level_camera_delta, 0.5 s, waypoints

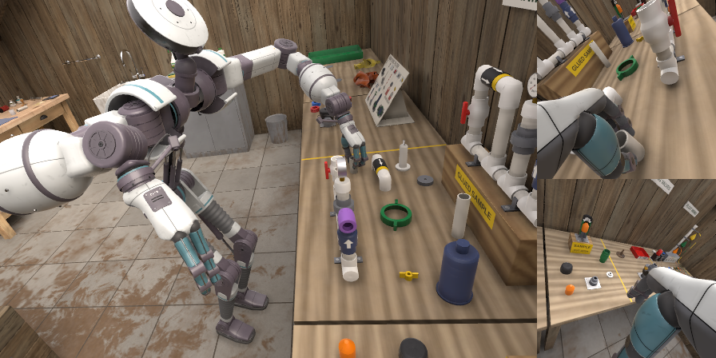R -221 420 438, 1 100 0, 61 -1 -79, 119, tips 21 -14 152, 30 130 154, 6 130 155. L 240 708 1191, 0 100 0, -45 -1 90, 24, tips 21 -34 153, 34 -80 155, 9 -78 154. Base. Camera 757, -9 52 85, 98 18 0

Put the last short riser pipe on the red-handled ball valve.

R500500500t500500500i500500500m500500500 L490396478500508500486t502485496i498510497m499506498 B500500500
